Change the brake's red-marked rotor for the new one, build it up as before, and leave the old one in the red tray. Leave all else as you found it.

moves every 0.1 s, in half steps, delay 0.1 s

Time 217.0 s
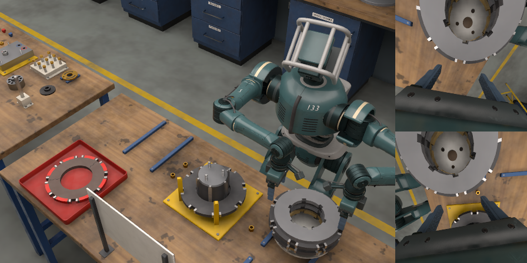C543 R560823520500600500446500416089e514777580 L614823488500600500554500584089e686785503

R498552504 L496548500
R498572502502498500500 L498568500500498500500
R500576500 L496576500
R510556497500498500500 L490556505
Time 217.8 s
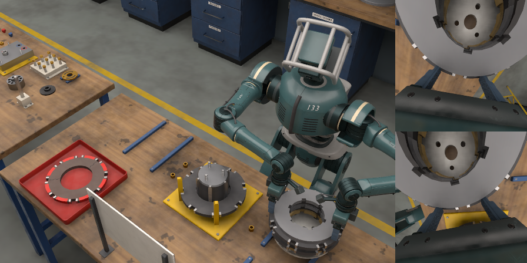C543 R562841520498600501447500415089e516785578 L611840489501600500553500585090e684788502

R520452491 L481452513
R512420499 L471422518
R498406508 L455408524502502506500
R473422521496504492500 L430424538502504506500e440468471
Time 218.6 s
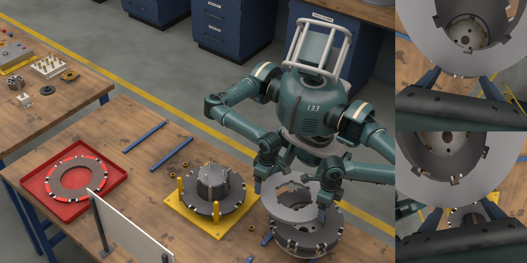C543 R544822530497600502445500417090e500776592 L593821498504600499555499583090e663779493

R434492548496506494500 L389494560502506508500
R434492548496506494500 L387494562502506508500
R432492548496506494500 L387492562502506508500
R432492546496506492500 L389492562503506510500
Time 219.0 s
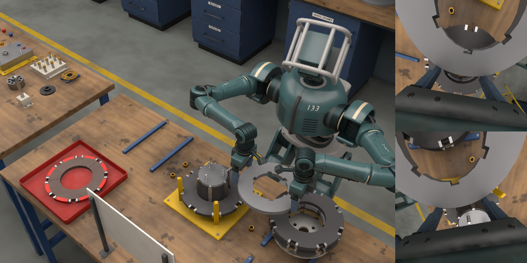C543 R525821543497600502441500419090e489778609 L573822508504600499559498581090e640776491

R434492546496506492500 L389492562503504510500e397482516
R432492546498506494500 L389492564503506510500
R432492546498506494500 L389490564
R432494546496506494500 L389490564502506508500
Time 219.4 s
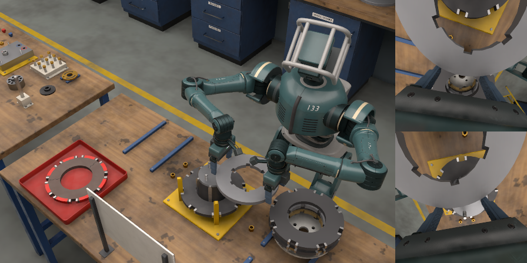C543 R506821555497600502438500422090e482780626 L553822519504600499562498578090e618773495

R432492546496506494500 L389492564
R434492544496506494500 L393492564503504510500
R440496539496506494500 L399496560503504510500
R457518526 L421516548
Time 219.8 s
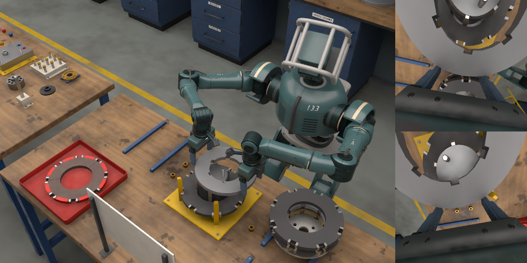C543 R490821565498600501435500424090e480781638 L535822528504600499565498576090e603773502

R477538513 L442538537503502510500
R498544500498502496500 L465542526
R512540491 L481538519502500508500
R517532489 L487530517
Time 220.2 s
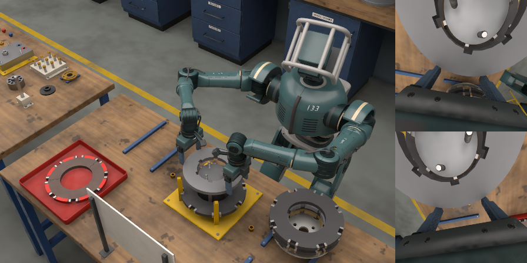C543 R481829571498600502433500426090e480785645 L525830533503600499567499574090e594777508

R517524489 L487522517
R517510487 L487508517
R517500487
L487492517
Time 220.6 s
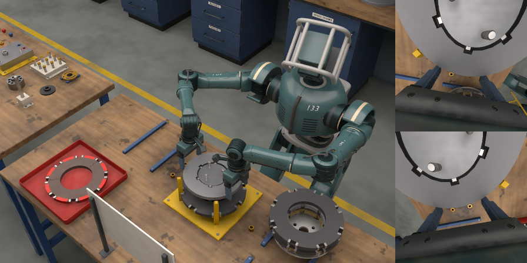C543 R481836572497600502433500426090e479788646 L524836534503600499567499574090e593780508

hold
R517496487 L487494517
R517516487 L487514517
R517540487 L487538517
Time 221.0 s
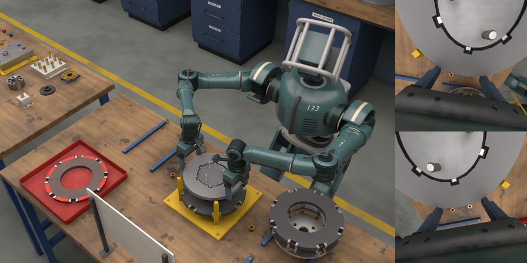C543 R481838572497600502433499426090e479789646 L524838534503600499567499574090e593781508

R517562487 L487560515
R517570487 L487568515
R517554487 L487552517
R515534489e500506496 L489532515
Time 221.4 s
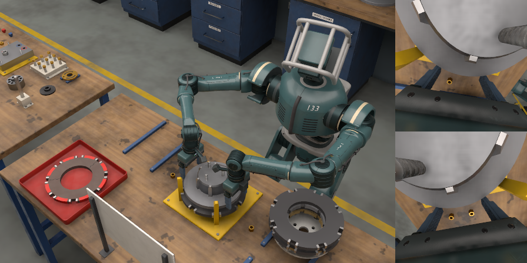C543 R481852572498600502433500426090e480794646 L524853534503600499567499574090e593788508

R510516493 L495514510
R504502500 L500504504
R496496506 L508498496
R489482513 L515484489
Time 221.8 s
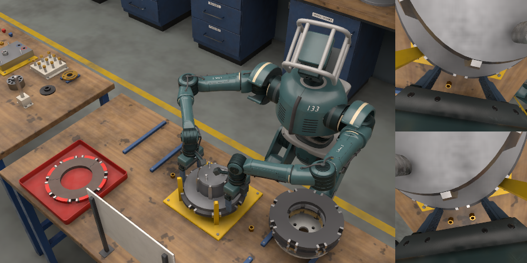C543 R481855572499600500433500426089e480794646 L525855534500600500567500574089e594790507

R489450511 L511450489
R496422502 L504422496
R500406500 L500404500
R502400498 L502398500
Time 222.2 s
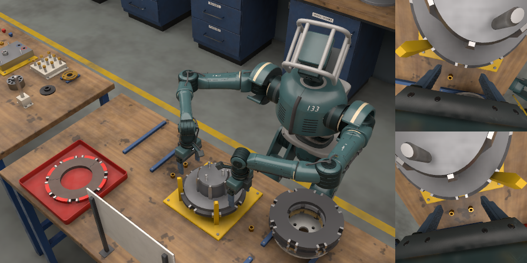C543 R479839573500600500433500426089e480789649 L527840532500600500567500574089e597782505

R515408489 L518406491
R535424476500498500500 L539426478500498500500
R558456463 L566458464500496500500
R574484454500496498500 L586484453
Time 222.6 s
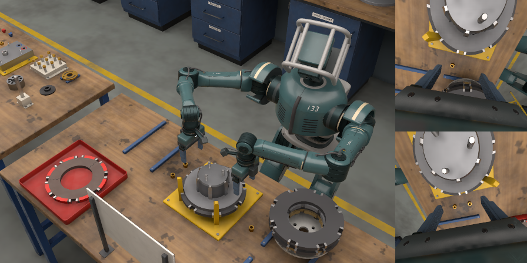C543 R484824570500600500434500425089e480784645 L533824529499600500566501575089e601775503

R581498448 L593498449502496498500
R583502445500496500500e508488431 L595500449502496498500
R585502447500496500500e512486429 L597500449
R583500447500496500500 L597502449500496500500
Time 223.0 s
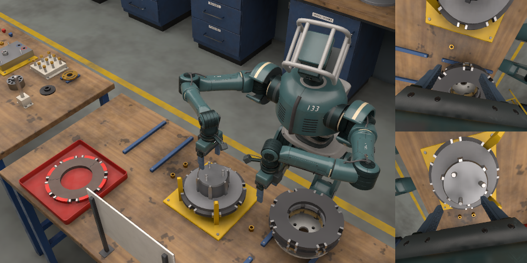C543 R505823557500600500436500423089e481781628 L556823516499600500564500577089e627775492

R583500447 L597502449
R583500445500496500500 L595500449500496498500
R583498445 L595500451500496498500
R583500447498496498500 L597500451502496498500
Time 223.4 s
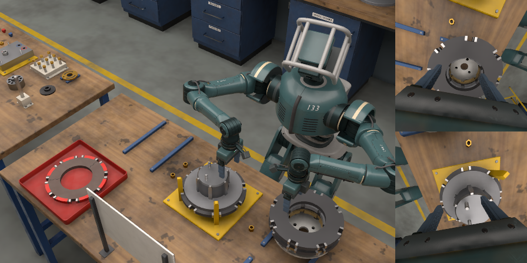C543 R523823546500600501438500421089e487780610 L577823505499600500562501579089e651778491

R583500447498496498500 L597500449
R583500445500496500500 L597500449500496500500
R583500445 L597500449500496500500
R583500447500496500500 L595500451500496498500
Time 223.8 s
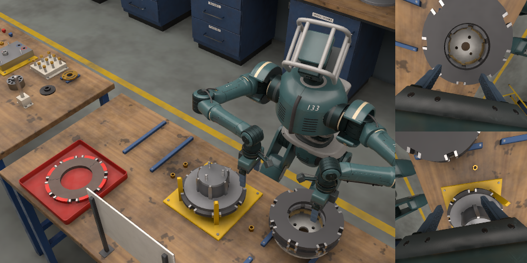C543 R542823534500600501440501420089e498778594 L599823493499600500560500580089e673782496

R577506452 L590506453
R568516456498498500500 L580516458500498500500
R543532472498498500500 L553530473500498500500
R521540487 L525540487
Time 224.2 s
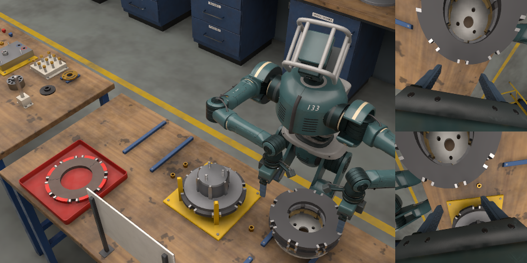C543 R556826525500600500442500419089e508778584 L615826485499600500558500582089e685785502

R506526496 L506528496
hold
R500500500
hold
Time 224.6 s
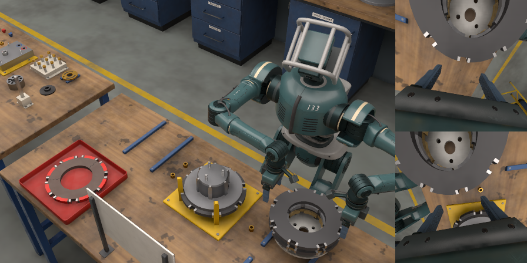C543 R557830524500600500442500418089e510781582 L616831484500600500558500582089e688787504

hold
hold
R500526500500498500500 L498524500500498500500
R498552500500496500500 L496550498
R498566500 L498564498500498498500
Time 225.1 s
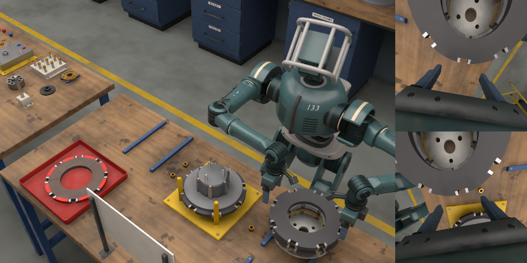C543 R557834524500600500443500418089e510782582 L616834484500600500557500582089e688787504

R502566498 L498564500
R512544493 L488542507
R519516487 L481516513
R517498487e512502491 L481498513e488492493
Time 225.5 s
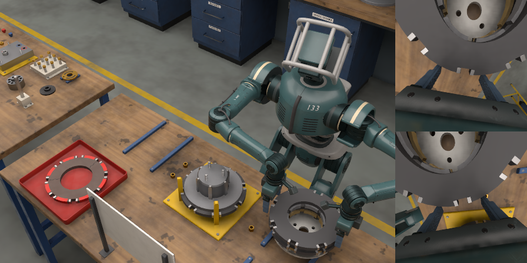C543 R559845523500600501444500417090e511789581 L614845485501600500557500582089e686789503

R517486489e516490491 L483486513e490490495
R519458489e512476491 L481458513e490488497
R518426491 L479428515
R506404500 L465408522
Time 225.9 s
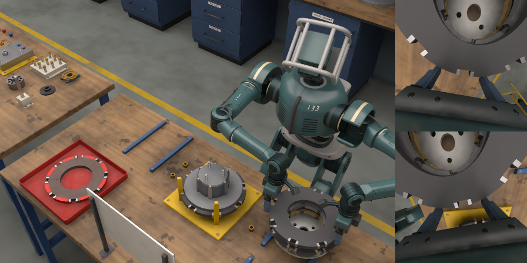C543 R558839523497600502445500417090e512785580 L613838485503600499556499583089e685787502

R491400511496506494500 L448404531502502506500
R467418526 L422420542502504506500
R448442537494508492500 L401444555502504508500
R436468546494508492500 L389468562502504508500e410466467
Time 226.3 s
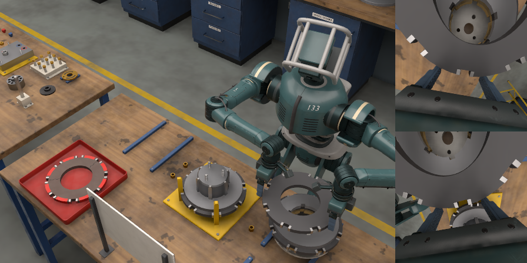C543 R549824529497600502443500418090e507778585 L604824489503600499558499581089e678783498

R434482548496510492500 L385484564502506508500
R435488550496510494500 L385490564502506508500
R432490548496510494500 L385492564502506508500
R430490548496508494500 L385492564502506508500
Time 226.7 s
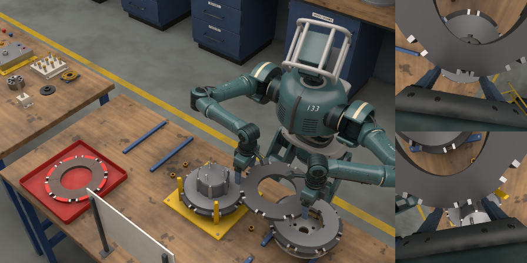C543 R528822543497600502439500421090e490778606 L581822501504600499562498579089e653777491

R430490548496508494500 L385492566502504508500
R430490548496508494500 L385492566502504508500
R430490548496508494500 L385490566503506510500
R430490548496508494500 L385490566503506510500
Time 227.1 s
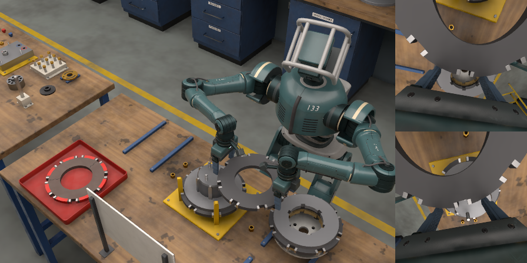C543 R508822556497600502436500423090e483780624 L560822512504600499565498576089e630775492

R430492546496508494500 L385490566
R430492546496508494500 L385492566500504508500e394486540
R430492546496508494500 L387492566500504508500e398486548
R436496542496508494500 L393494564503504510500
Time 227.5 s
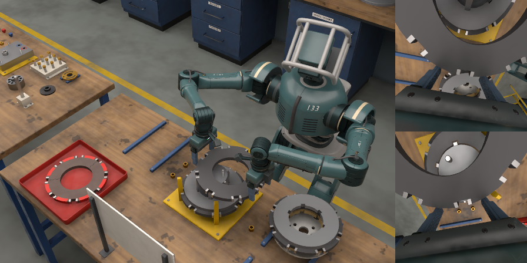C543 R489822568498600502433500426090e480782641 L539823523504600498568498573090e608773500

R446506535496508494500 L407504559503504510500
R471528518 L434528546
R494548502 L462546532
R510546491 L479544521
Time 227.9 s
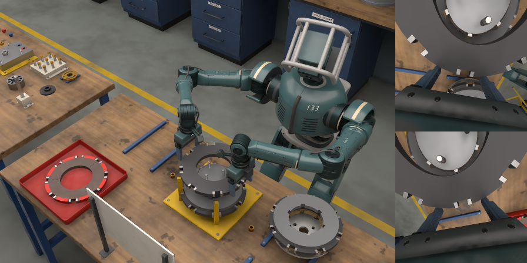C543 R479830576499600501431500428090e480786649 L527830529503600498570499571090e596776506

R515534487 L485532517
R517526487 L487526517
R517522487 L487520519
R517510485 L487508519
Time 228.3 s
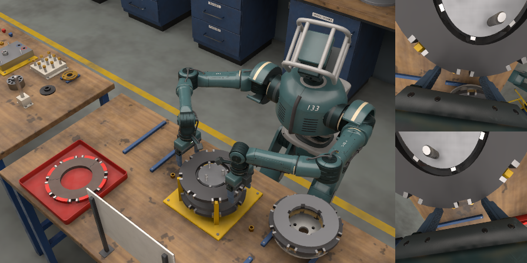C543 R478838576499600502431500428090e480789650 L527838529503600498570499571090e596780505

R517498485496502496500
hold
hold
R517516487 L487514519
R517540487496502496500 L487540517
